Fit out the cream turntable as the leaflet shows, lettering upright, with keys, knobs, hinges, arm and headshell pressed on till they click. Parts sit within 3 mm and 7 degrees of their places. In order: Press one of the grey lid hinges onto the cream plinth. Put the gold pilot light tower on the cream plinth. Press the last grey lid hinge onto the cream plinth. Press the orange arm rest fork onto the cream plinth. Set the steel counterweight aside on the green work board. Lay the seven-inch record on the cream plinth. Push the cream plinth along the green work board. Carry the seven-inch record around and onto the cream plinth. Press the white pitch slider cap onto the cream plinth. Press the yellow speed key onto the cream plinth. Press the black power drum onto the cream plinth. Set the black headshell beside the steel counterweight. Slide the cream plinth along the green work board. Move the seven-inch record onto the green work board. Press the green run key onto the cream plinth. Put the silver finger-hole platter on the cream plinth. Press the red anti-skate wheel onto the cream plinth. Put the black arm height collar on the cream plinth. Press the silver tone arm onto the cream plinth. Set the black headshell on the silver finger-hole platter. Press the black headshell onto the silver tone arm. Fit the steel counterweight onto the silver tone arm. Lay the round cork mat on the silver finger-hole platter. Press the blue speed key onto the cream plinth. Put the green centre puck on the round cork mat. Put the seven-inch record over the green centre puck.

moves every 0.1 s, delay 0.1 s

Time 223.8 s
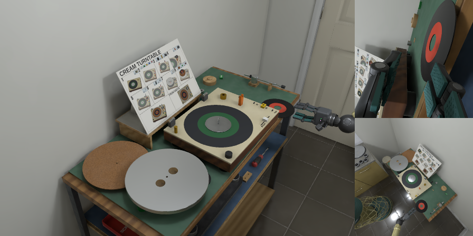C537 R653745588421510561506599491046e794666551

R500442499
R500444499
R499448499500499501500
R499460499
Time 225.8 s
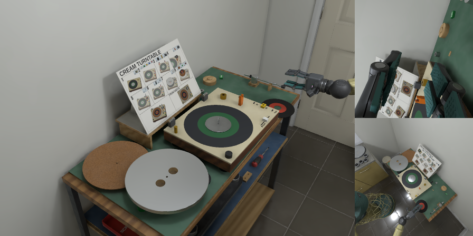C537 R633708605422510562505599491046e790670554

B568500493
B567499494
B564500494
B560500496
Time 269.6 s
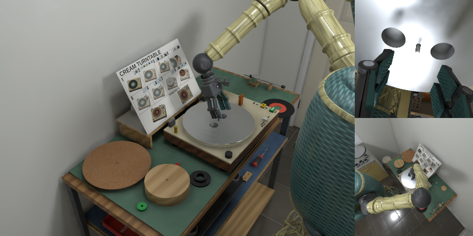C537 R548718549536591477559497581064e622597594

hold
R500500500
hold
R497499498500501500500
R490500490503506501500
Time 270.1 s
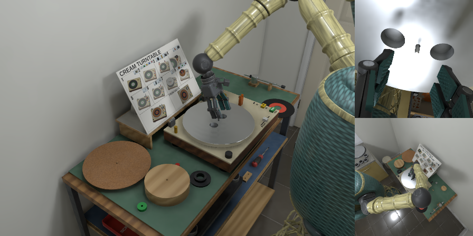C537 R548719549536591477559497580064e622597594

R480501481507511502500
R469501470510517503500e469482474
R461501463512522504500e462479465
R458501460513525505500e458476457
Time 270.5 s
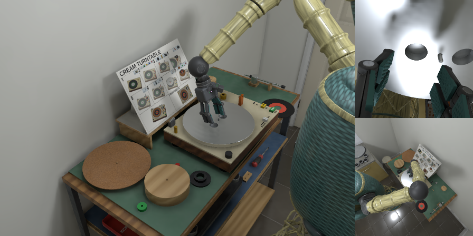C537 R538719540529594481574491566064e613593587

R457501460513526506472e458475450
R457501459512527507500e458475444
R457502458511527507500e460476439
R457502459509527508500e462479436
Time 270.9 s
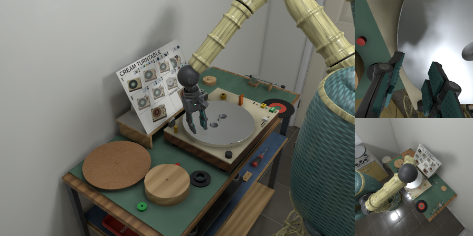C537 R519720523516598490594488531036e594582566

R458504461508527509500e465483434
R464511467507524508500e468490439
R473520475505519507500
R484528485503510505500
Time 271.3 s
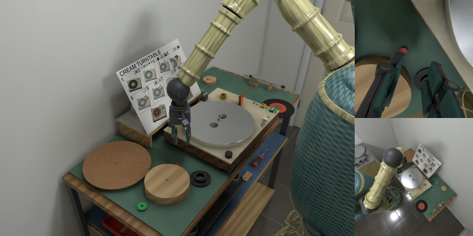C537 R503723507503600499600497494036e578576539

R492532494501503502500
R498534499
R500533500e482520498
R500530500e485518499
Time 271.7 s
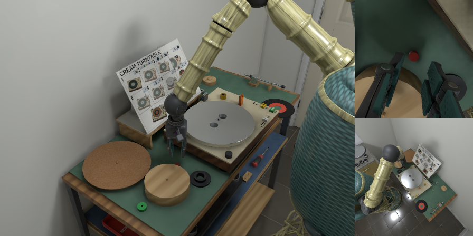C537 R499739504501600500599499488036e566584529

R500523500e488515498
R500512500
R500503500
hold
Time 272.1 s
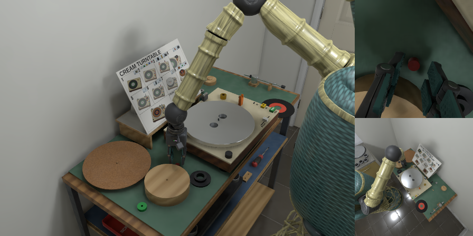C537 R499745504500600500599500488036e562588528

hold
R500508500
R500517499
R500520498
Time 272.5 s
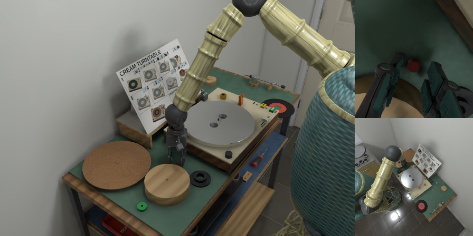C537 R499748504500600500599500488036e562589528

R499517499
R500509499
hold
hold
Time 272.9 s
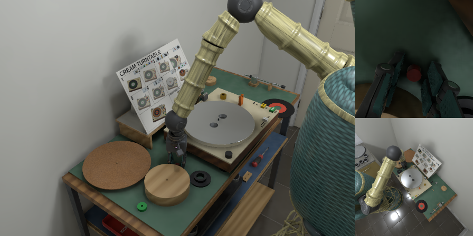C537 R499754504500600500599500488036e558593526

R500500500
R500501500500500500464
hold
hold
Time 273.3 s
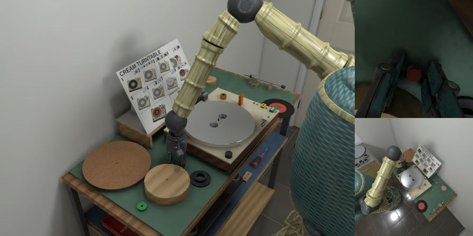C537 R499754504500600500599500488022e558593526

R500499500
R500497500
R500486500
R500472500e514482505
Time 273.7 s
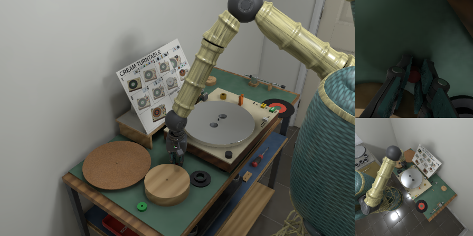C537 R499753504500600500599500488016e558593526

R501456499e523473508
R501445500e529467510
R502440502e533466511
R505442507e535468514
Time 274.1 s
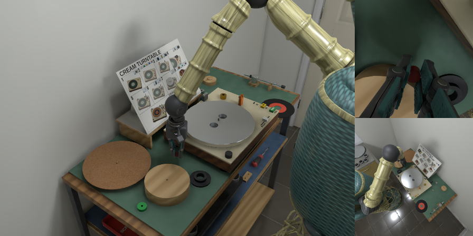C537 R499733504500600500599500488016e567582528

R516457521e536474521
R527473536e537479528
R535488545e536486531
R537496548e534490531
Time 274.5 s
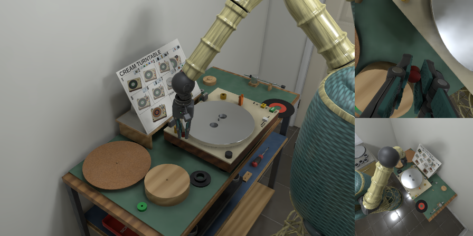C537 R510716518500600500599500488016e587568540

R537499548e533492530
R537500548e533494529
R537500549e534495528
R537500549e535496528
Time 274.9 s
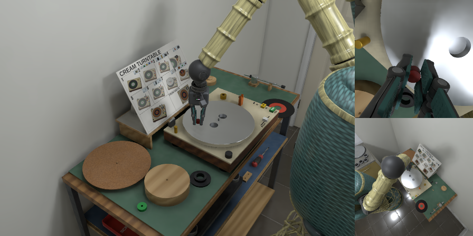C537 R524716536500600500599500488016e598566550

R537500548e537498528
R536500548e538499526
R537500548e539500525
R537500548e540501524
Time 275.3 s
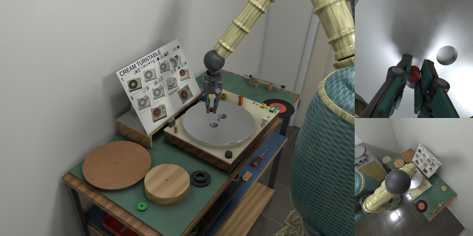C537 R543716559500600500599500488016e619566565

R537500548e541502523
R537500548e542504522
R536500548e542505521
R536499549501501500500e543506519
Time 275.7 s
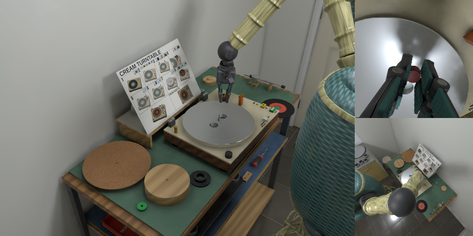C537 R557716577500600499599500488016e634567573

R536499549e543508518
R536500548e541509516
R532504543e534510514
R527508536
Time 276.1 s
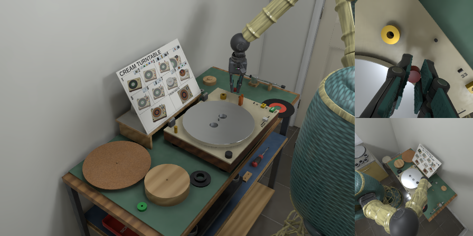C537 R573717598499600500599501487016e653571582

R516515522
R507521510
R501524503e487510508
R499521500e489510508
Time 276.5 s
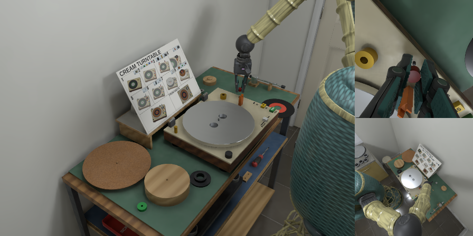C537 R579724606500600500599500487016e658576586

R500513500e493506504
Re497502501
hold
hold
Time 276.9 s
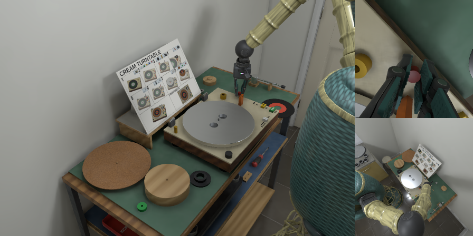C537 R579729606500600500599500487016e655578589

hold
hold
R500500497
R501501495501500499500
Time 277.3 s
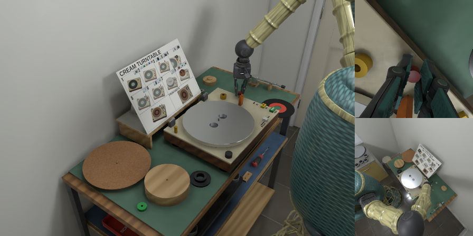C537 R579729606500600500599500487016e655578589

R501501496
R500501498501500500500
R500503500
R500506500
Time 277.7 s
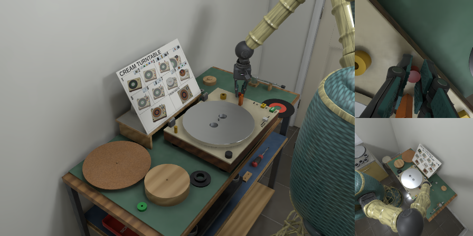C537 R580730605501600502599500487016e653577587

R499507499
R499508499
R500510499
R500511500
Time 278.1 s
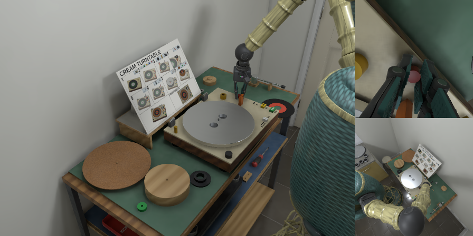C537 R580733605501600502599500487016e649578588

R500511500
hold
R500511500
hold
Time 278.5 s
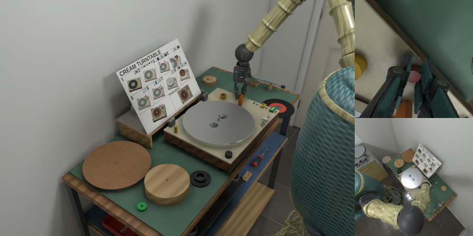C537 R579733605501600502599500487016e649578588

R500510500
R500506500
R500501500500500500512
R500500500
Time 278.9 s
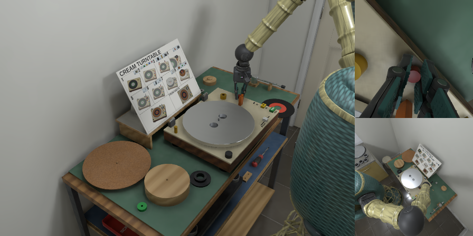C537 R579733605501600502599500487016e649578588

hold
hold
R500497499
R500485500e513496498
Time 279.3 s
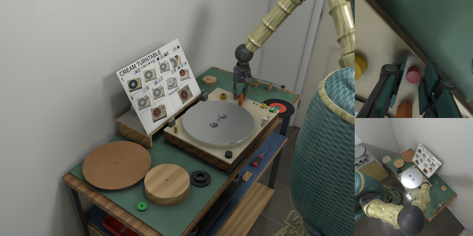C537 R579733605501600502599500488028e649578588

R499472498500500500540e521490494
R496460490499498500500e522484488
R491457480500494500500e518481485
R483471465500487499500e502485487
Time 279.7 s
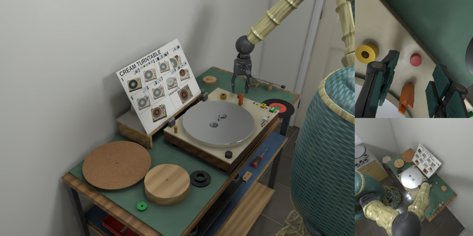C537 R578720603500600502599500490064e656574585

R477489452500481499500e483491490
R474501446499479499500e473495492
R474503445499479499500e470497493
R475503445499479500500e468498492
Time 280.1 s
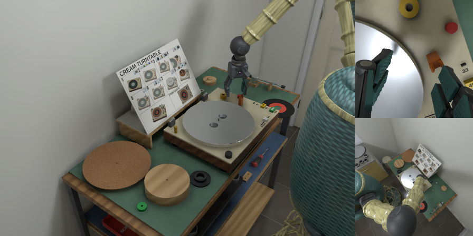C537 R568715582501600502599499517068e651569579

R475502445499479500500e467498491
R474503445499479500500e466500491
R474503445499479500500e465501490
R474503446499480500500e464502489
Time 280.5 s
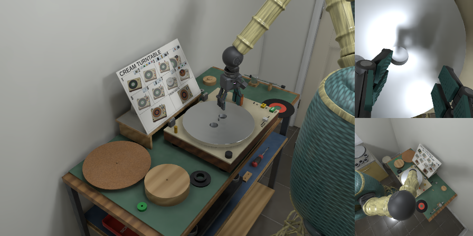C537 R557716559501600502589498546068e636567575

R474502445499480500500e463503488
R474503444498479500500e462505487
R474503445498479500500e462506486
R474503445499479501500e462507485
